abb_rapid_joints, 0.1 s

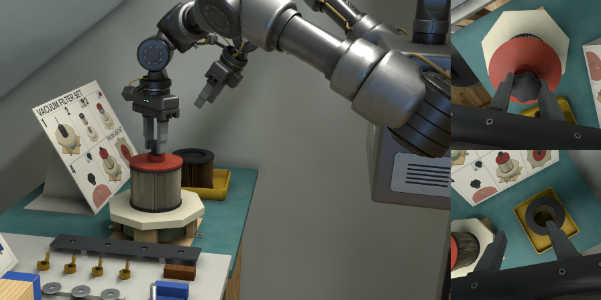R joints 131 31 -120 125 -71 -8 11, 546 -253 275, 53 -11 -84, -19 -98 0, 60. L joints 118 -14 -131 62 -58 45 -134, 600 -12 214, 0 0 -100, 83 -55 0, 35. Torso joints 625. Base. Camera 207 1125 575, 19 -94 -29, -98 -21 4
T_ROB_R: MoveAbsJ [130.8,31.0,-120.0,125.3,-71.0,-8.4,10.7], vmax, fine, tool0;
T_ROB_R: g_MoveTo 60.4;
T_ROB_L: MoveAbsJ [118.0,-13.6,-131.3,62.2,-57.5,45.5,-134.4], vmax, fine, tool0;
T_ROB_L: g_MoveTo 35.3;
Set_torso [624.7];
Set_base [0.0,0.0,0.0];

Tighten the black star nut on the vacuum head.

T_ROB_R: MoveAbsJ [130.7,31.1,-120.0,125.3,-71.0,-8.4,10.6], vmax, fine, tool0;
T_ROB_L: MoveAbsJ [117.9,-13.9,-131.5,61.9,-57.5,45.7,-134.5], vmax, fine, tool0;
T_ROB_L: g_MoveTo 0.2;
Set_base [-0.1,0.0,0.0];
